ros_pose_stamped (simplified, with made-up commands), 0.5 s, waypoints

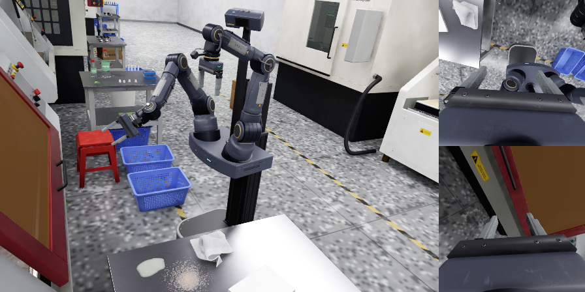R 665 -51 1051, 85 -17 -50, 42 -36 84, 63. L 318 202 1313, 0 0 -100, 0 -100 0, 110. Camera 1095 1296 1686, -56 -71 -43, -81 58 9
right_pose: {position: {x: 0.6655, y: -0.0506, z: 1.0507}, orientation: {x: 0.737, y: 0.453, z: 0.369, w: 0.340}}
right_gripper: {position: 0.0633}
left_pose: {position: {x: 0.3179, y: 0.2017, z: 1.3126}, orientation: {x: -1.000, y: 0.000, z: 0.001, w: 0.000}}
left_gripper: {position: 0.1100}

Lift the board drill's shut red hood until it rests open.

right_pose: {position: {x: 0.7399, y: 0.0019, z: 1.0067}, orientation: {x: 0.560, y: 0.555, z: 0.455, w: 0.415}}
right_gripper: {position: 0.0563}
left_pose: {position: {x: 0.3182, y: 0.2019, z: 1.3125}, orientation: {x: -1.000, y: 0.000, z: 0.000, w: 0.000}}
